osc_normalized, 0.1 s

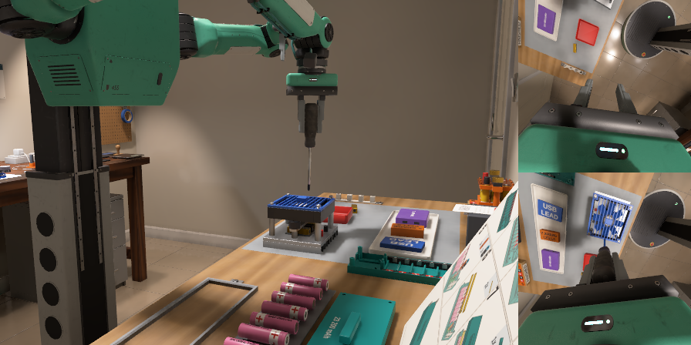R 535 119 255, -1 -1 -100, -89 -46 2, 29. L 405 337 441, 0 -1 -100, -96 -27 0, 45. Base. Camera 877 -852 309, -43 89 -15, 90 44 -1

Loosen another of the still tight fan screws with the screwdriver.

[-0.034, 0.003, 0.003, -0.005, -0.004, -0.348, 1.00, 0.000, 0.000, 0.000, 0.000, 0.000, 0.000, 0.18, 0.000, 0.000, 0.000]
